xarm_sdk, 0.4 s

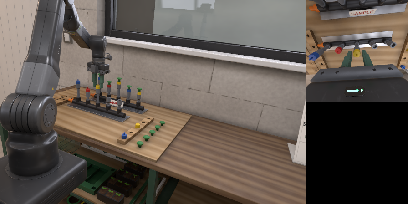R 574 143 167, 0 0 -100, -1 -100 0, 32. Base. Camera -348 -562 508, 87 36 -34, 41 -91 10
arm.set_servo_cartesian([573.8, 143.1, 167.2, 180.0, 0.2, -0.3])
arm.set_gripper_position(249)
base.move(0.0, 0.0, 0.0)

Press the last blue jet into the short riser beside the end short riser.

arm.set_servo_cartesian([560.9, 124.3, 201.2, 180.0, 0.2, -0.3])
arm.set_gripper_position(303)
